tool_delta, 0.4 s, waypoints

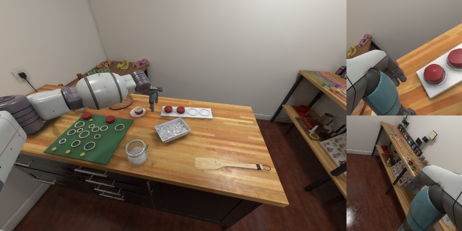R 644 217 146, 0 100 0, 85 0 53, 119, tips 21 -14 152, 30 130 154, 6 130 155. L -127 525 706, 0 100 0, -9 0 -100, 67, tips 21 -14 153, 30 -102 154, 6 -101 154. Base. Head 12 41. Camera 1524, 0 66 75, 100 0 0

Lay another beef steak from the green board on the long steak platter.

R500500500500500500500t500500500 L358544499499500486499t500500500i500500500m500500500 B500500500
